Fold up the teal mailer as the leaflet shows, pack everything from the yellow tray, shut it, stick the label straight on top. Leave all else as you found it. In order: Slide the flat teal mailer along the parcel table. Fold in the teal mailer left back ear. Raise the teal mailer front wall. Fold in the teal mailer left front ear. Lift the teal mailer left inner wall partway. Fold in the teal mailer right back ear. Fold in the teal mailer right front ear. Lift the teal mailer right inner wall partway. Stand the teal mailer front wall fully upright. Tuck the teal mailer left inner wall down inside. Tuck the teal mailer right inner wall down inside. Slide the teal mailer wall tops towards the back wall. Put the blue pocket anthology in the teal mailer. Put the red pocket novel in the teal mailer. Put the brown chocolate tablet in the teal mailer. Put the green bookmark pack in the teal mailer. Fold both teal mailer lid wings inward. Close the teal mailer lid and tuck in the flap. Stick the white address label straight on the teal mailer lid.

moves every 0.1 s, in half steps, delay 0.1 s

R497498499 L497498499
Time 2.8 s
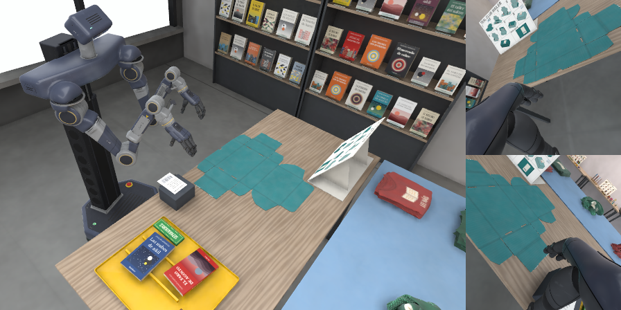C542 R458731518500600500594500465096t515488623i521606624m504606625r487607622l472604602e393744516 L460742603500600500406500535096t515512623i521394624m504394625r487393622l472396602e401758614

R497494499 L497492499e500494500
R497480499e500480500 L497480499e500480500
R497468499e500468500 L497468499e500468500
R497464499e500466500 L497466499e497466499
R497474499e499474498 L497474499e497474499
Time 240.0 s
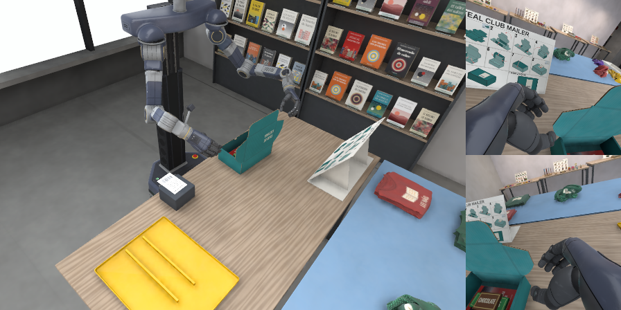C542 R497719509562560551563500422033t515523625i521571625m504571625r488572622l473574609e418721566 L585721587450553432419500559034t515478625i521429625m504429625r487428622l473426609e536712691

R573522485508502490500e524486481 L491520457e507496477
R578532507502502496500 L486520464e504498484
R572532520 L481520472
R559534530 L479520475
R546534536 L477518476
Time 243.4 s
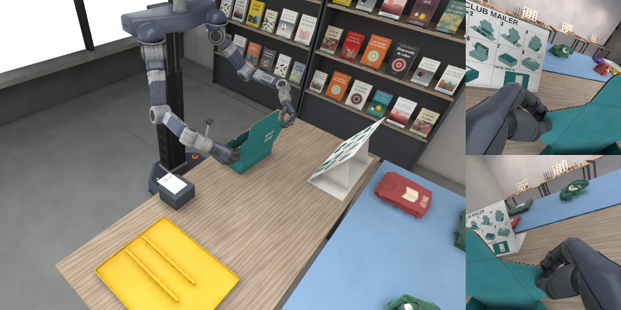C542 R521729512567553553562500421000t515540624i521553625m504553625r487551622l473552610e425720567 L580729574451554431419500558000t515458625i521446626m504445625r487449622l472448609e535713685

Rr501497499 Li499514494m500506497r501505498l500501500
Lt502479491
hold
hold
R494498506500506500500 L494500506500496500500
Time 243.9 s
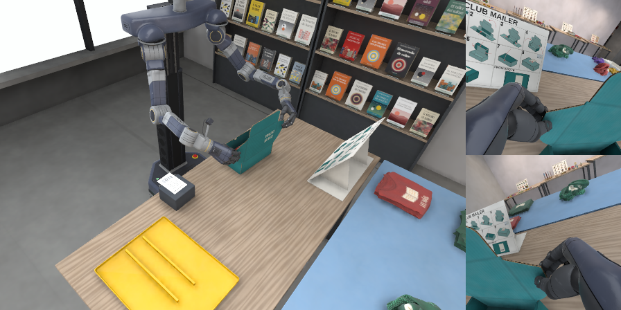C542 R521729512567553552562500421000t515540624i520553625m504553625r488552622l473551610e425720567 L580729574451554432419500558000t515459624i521446626m504445625r487450622l472449609e535713685

R487498514500520500500 L484500512500482500500
R482498524500530500500 L473500518500470500500
R480498533500534500500 L466500517498466501500
R482498533502534499500 L464500514498466501500
R488498535502532499500 L464500510499466503500
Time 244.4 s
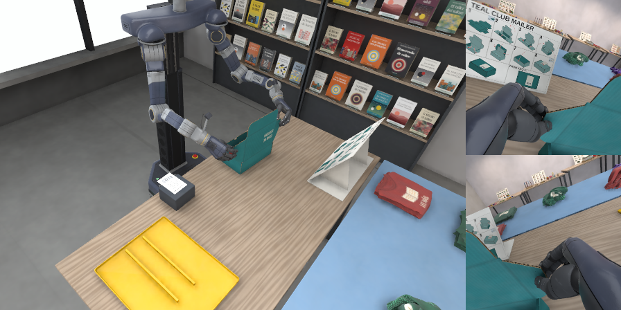C542 R516729516578553533539500408000t515540624i520553625m504554625r488553622l473551610e420728582 L575729577470554421407501536000t515459624i521447626m504445625r487450622l472449609e522722690

R493500536502532499500 L462500506499466503500
R496500541502534499500 L460500503498466501500
R498502545502532499500 L456502500498466501500
R502506547502532499500 L453506499498466501500t501478491m501504499
R503510549502532499500 L451510499498466501500
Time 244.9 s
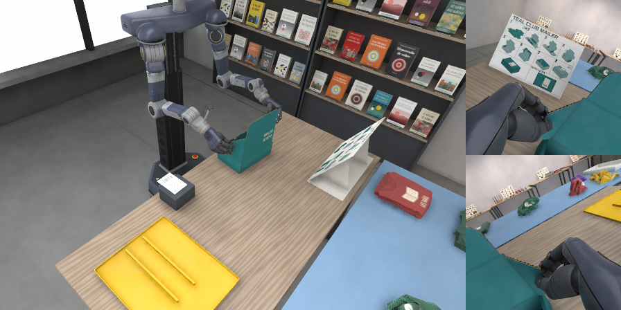C542 R514730526585553504505500400000t516540624i520553625m504553625r488550621l473551610e416731599 L566729579500553415400501501000t516459625i521446626m504446625r487452621l472449609e500730685

R505514555502532499500 L447514496499468503500
R506520557501532497500 L446520495497468502500
R507526556500532493500 L448528494493468500500
R507534552499526487500 L448534494486474496500
R500546548497516479500 L451548499478482494500
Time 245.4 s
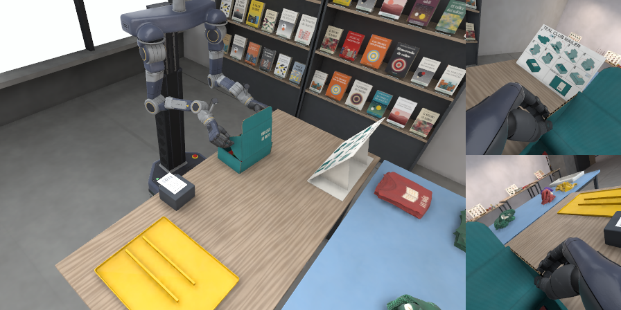C542 R514733536586547480477500403000t516540624i520554625m504553625r488548621l473551610e409731608 L555733580524547415404501474000t516459625i521445626m504446625r488454620l472449609e488731685

R493560543495508475500 L456560505474492495500
R490572534496500477500 L464570510478500494500
R494568525498496485500t500519493i500488496 L475566508485504497500
R502544515501494495500 L486542499
Rt502518493m501491496l498500500 L490522492499506503500t502479491m500507496
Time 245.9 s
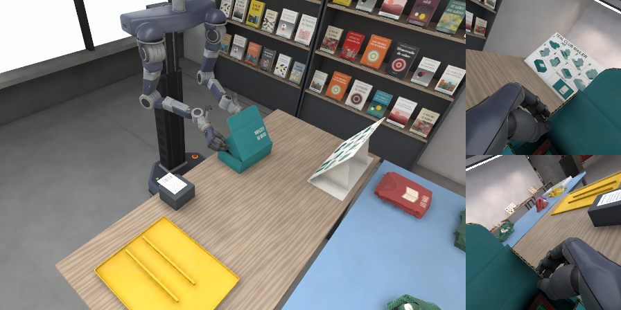C542 R510744542592530473472499404001t514540624i522557626m504556626r488548621l477551609e402730616 L549744583531530410405502468000t514459624i521443626m504444626r488454620l476450609e473730689

R510516508l493500500 Ll494500500
Rl491501500 Lt503479492l492499500
R509514507503494501500t503522490i498483493m500490495l489501501 L493512492502508503500t502487496i499510497m500504498l497499501
R506516503503490501500r500499500l488502501 L497510495502512503500t500498499i500502499m500501500l499500500
R504518502504488502500t504523490i498484494l487502502 L499506498502512503500t500501500i500499500m500499501r500499500e482496497
